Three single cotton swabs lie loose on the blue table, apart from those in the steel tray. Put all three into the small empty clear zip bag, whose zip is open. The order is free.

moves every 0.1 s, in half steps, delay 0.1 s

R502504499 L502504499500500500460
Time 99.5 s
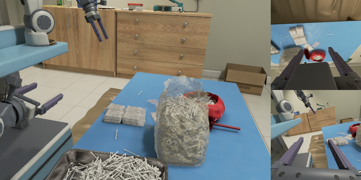C523 R436571410518507598593530481080e419495354 L464552536542590490520502598080e398446505

L511520502499504503460
L525544506500512507460
L539568509504522510472
L545580511511530510500
L546580513519536507500
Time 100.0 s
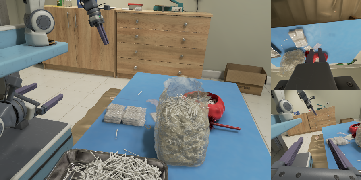C523 R436571410518507598593530480080e419495354 L469561537537592487531501595013e410448514

L543574515524538504500
L540568515525538503500
L536562515527536502500
L535558513527536502500
L532554513528536503500
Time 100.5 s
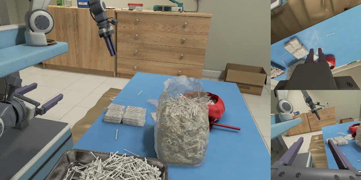C523 R436571410518507598593530480080e419495354 L477575540532595495556486582013e426453522

L532552513527536504500
L531550511527536504500
L528548511528534506500
L529546512528534506500
L529544512528534506500
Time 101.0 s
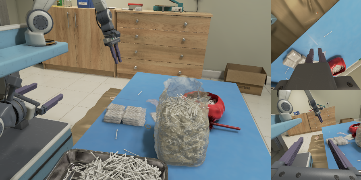C523 R436571410518507598593530480080e419495354 L483586543528596506576474560013e438460524

L529544512529534508500
L529542512529534508500
L526542512528534511500
L526542512527534513500
L526542512529534515500
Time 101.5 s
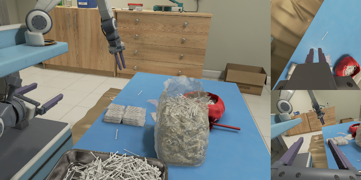C523 R436571410518507598593530480080e419495354 L489595546525595519589469533013e448467523

L528544511529534515500
L529544512527534513500
L529544512527534513500
L529544512529532515500
L530546514530532517500
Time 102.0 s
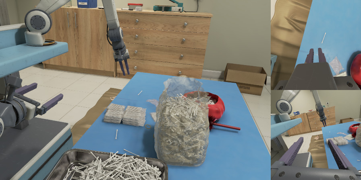C523 R436571410518507598593530480080e419495354 L494604548522592533597476503013e459477521

L532548513530530517500
L535550513530530517500
L537552514530530517500
L544554517531530516500
L551558520531528516500
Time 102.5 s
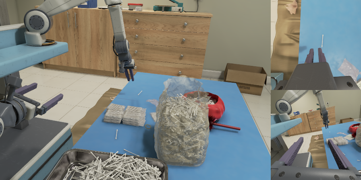C523 R436571410518507598593530480080e419495354 L502614552519586548597491477013e469490517

L555558519526524512500
L555554519520516506500
L544540513513510501500
L526524507
hold
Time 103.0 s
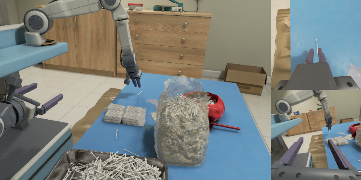C523 R436571410518507598593530480080e419495354 L511623555521579557594500465013e475505515

hold
hold
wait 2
L503506501
L504506500
hold
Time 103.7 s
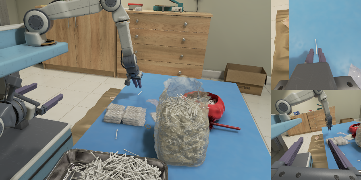C523 R436571410518507598593530480080e419495354 L512624555522579557594500465013e475505515

hold
L502504499
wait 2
L504528507
L508550512500502500500
L507558515
L506548510500502500500
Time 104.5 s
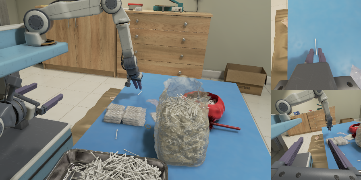C523 R436571410518507598593530480080e419495354 L512629556522579557594500465013e477511516

L504538507
L504532502
hold
L503512501
hold
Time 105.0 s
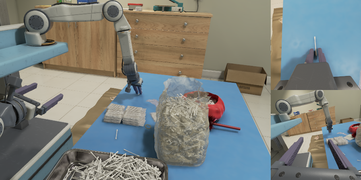C523 R436571410518507598593530480080e419495354 L513635557522579557593500464013e477516517

hold
hold
L502506499
L502508499
hold
hold
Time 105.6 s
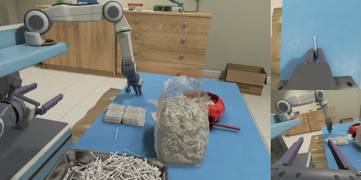C523 R436571410518507598593530481080e419495354 L513636557522579557593500464014e477517517

L502508499
L502510499
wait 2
L502508503
L504504507
hold
L504504507
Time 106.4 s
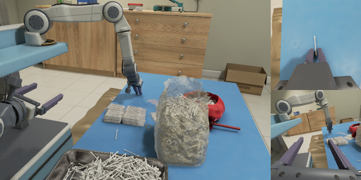C523 R436571410518507598593530480080e419495354 L513636558522579557593500464014e477517517

hold
hold
hold
hold
L503506501500500500497
L503508501
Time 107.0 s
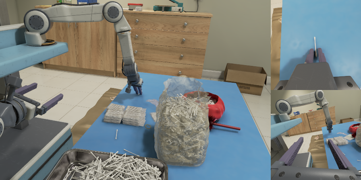C523 R436571410518507598593530481080e419495354 L513636558522579557593500464011e477517518

L503508501500500500497
hold
L504508500500502500497
hold
hold
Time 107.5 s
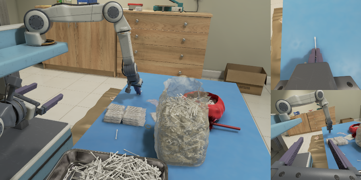C523 R436571410518507598593530481080e419495354 L513636558522579557593500464001e477517518

L504508500500500500500
hold
hold
hold
L506490498500504500500
L506472498500512500500
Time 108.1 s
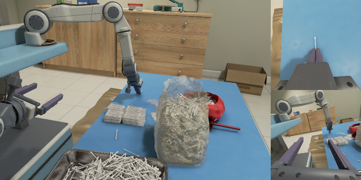C523 R436571410518507598593530480080e419495354 L513636558522579557593500464001e477517518

L510470496500528500500
L509482492500544500500
L513496487500558500500
L513498483500564500500
L514500481500568500500
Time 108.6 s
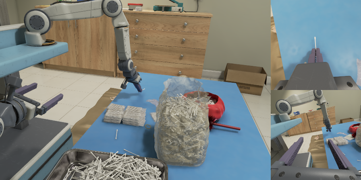C523 R436571410518507598593530481080e419495354 L515631557539579548577500436001e475510522

L513500480498568501500
L512502478498570501500
L510500479497570499500
L509502477499570498500
L509500477499570498500
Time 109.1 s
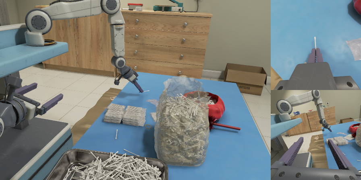C523 R436571410518507598593530481080e419495354 L517630553557579522536500407001e471509534

L507500477500570500500
L505500478500570500500
L505500478500570500500
L502502477500570500500
L502502477500570500500
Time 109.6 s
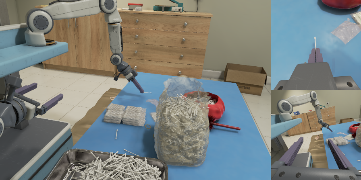C523 R436571410518507598593530481080e419495354 L519630548561579491486500401001e466509545

L500500478500570500500
L500500481500570500500
L497502481500570500500
L495502482501568502500
L494502483501564502500
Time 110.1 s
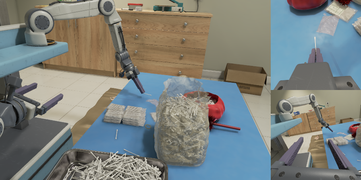C523 R436571410518507598593530480080e419495354 L519629544550578462439500421001e463513550

L494502487501552502500
L495504492499540503500
hold
L499504498500512500500
L500504500500504500500
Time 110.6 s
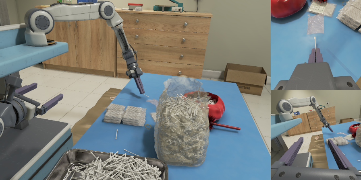C523 R436571410518507598593530480080e419495354 L518629542537579451420500440001e463517551

hold
hold
hold
L509512492
L514520484
L516524480
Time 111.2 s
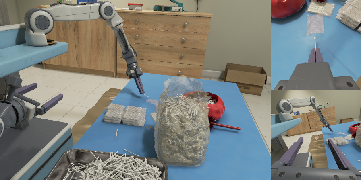C523 R436571410518507598593530480080e419495354 L518629541537579450420500440001e464518550

L514522484
L510514489
hold
hold
hold
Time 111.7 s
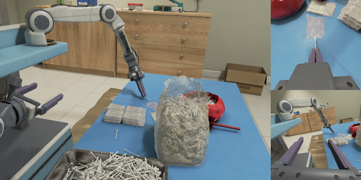C523 R436571410518507598593530481080e419495354 L520632539537579450420500440001e465521549

L494508502504506502500
L489510502508514505500
L488514503508516505500
L489518502508514505500
L492522503504510502500
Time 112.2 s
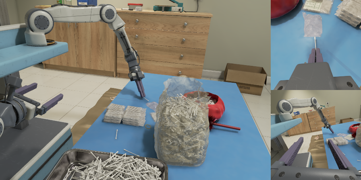C523 R436571410518507598593530480080e419495354 L518634539531581451415500447001e466521548

L498524501
L500520500
hold
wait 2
L503506498
L506504494
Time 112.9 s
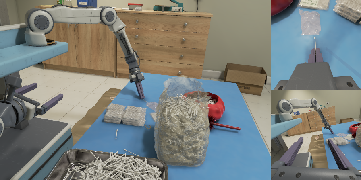C523 R436571410518507598593530481080e419495354 L518636539530582451414500449001e466524548

L507504493
L508504490
L508504490
L507504488
L507504488
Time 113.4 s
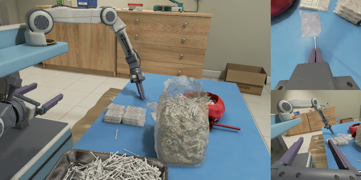C523 R436571410518507598593530480080e419495354 L519636537529582451414500449001e467523547

L507504488
L505504490
L506504491
L505504492
hold
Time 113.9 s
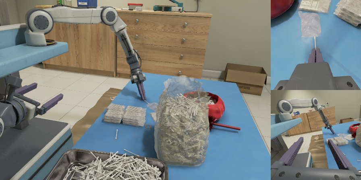C523 R436571410518507598593530480080e419495354 L520636535529582451414500449001e468523546

hold
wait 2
L503504498
L505504497
L507504493
L506504491
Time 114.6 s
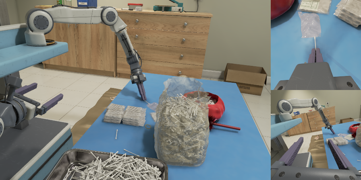C523 R436571410518507598593530480080e419495354 L521636534529582451414500449001e468523545

L506504491
L506504491
hold
L503504498
hold
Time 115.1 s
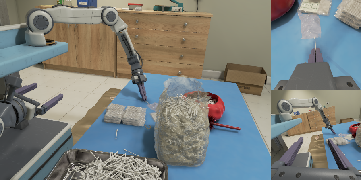C523 R436571410518507598593530481080e419495354 L521636533530582451414500449001e468523544

hold
L503504498
L504504495
L507504493
L506504491
L508502490496500498500
L510500486493500497500
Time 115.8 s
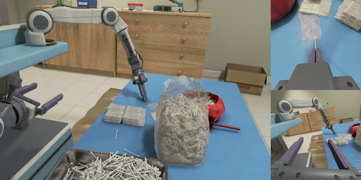C523 R436571410518507598593530480080e419495354 L522636531530582451414500449001e469524543

L511500484
L511502484
L509504487
hold
hold
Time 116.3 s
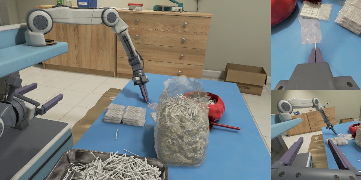C523 R436571410518507598593530480080e419495354 L524636528531580449414500449001e470524542

hold
L505504497
L507504493
L510504486
L511504484
L511502481
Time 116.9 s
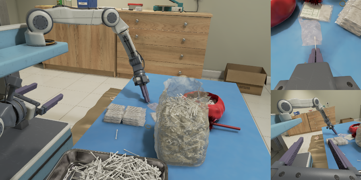C523 R436571410518507598593530480080e419495354 L525636527531580449414500449001e470525541

L513502483
L509502487
L506504494
hold
hold
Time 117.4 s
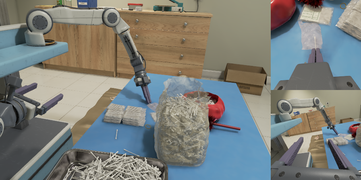C523 R436571410518507598593530481080e419495354 L527635524531580449414500449001e471525539

hold
L503504501500500500512
hold
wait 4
L500500500
L495480508
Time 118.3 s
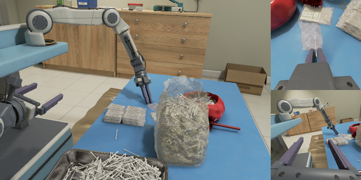C523 R436571410518507598593530480080e419495354 L527635524531580449414500449013e471525539

L491456513
L486428504500506500500
L480408484501512502500
L470398453503518501500
L458400423504522502500
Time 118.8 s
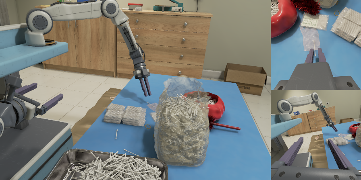C523 R436571410518507598593530481080e419495354 L523620523528580448412500453013e469509538

L446424392504526502500
L436452370504528502500
L429480358504528502500
L426494355504526502500
L426502355504526502500
